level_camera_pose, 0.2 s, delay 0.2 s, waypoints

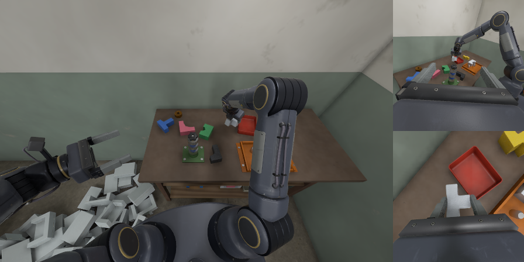R 230 603 591, 31 89 32, 71 1 -70, 56. L -230 352 234, 80 13 59, 60 -10 -79, 110. Camera 700, 0 77 63, 100 0 0
R558651398531589532571501430056 L443588309580513559560490421110

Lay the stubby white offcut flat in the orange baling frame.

R565648378520589540589500454056 L442588309580513559560490421110
